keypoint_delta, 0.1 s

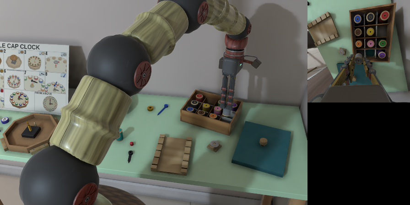R 240 716 922, -6 98 -19, 48 20 86, 28. Base. Camera 843, -3 61 79, 100 5 0

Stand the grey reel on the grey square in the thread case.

R500512500512505523486494476
